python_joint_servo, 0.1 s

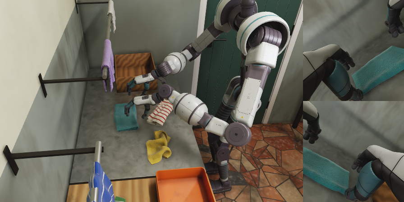R joints 30 32 -50 115 -11 -70 60, 639 -70 904, 37 0 -93, 93 0 37, 64, tips 22 16 153, 30 100 155, 6 100 155. L joints 28 38 -44 114 -1 -61 52, 650 129 895, 33 -1 -94, -94 9 -33, 76, tips 22 -10 153, 30 -106 155, 6 -106 155. Torso joints 566. Base. Camera 666 1351 1913, -7 -79 -60, -100 10 -1
right.servo_j([0.525, 0.559, -0.873, 2.007, -0.187, -1.215, 1.053])
right.gripper.move(0.064)
right.move_thumb(0.022, 0.016, 0.153)
right.move_index(0.030, 0.100, 0.155)
right.move_middle(0.006, 0.100, 0.155)
left.servo_j([0.485, 0.656, -0.770, 1.991, -0.020, -1.069, 0.911])
left.gripper.move(0.076)
left.move_thumb(0.022, -0.010, 0.153)
left.move_index(0.030, -0.106, 0.155)
left.move_middle(0.006, -0.106, 0.155)
torso.move(0.566)
base.move(0.000, 0.000, 0.000)

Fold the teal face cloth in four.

right.servo_j([0.535, 0.575, -0.855, 2.043, -0.139, -1.250, 1.029])
right.move_thumb(0.021, 0.015, 0.153)
left.servo_j([0.555, 0.688, -0.802, 1.965, 0.151, -1.020, 0.802])
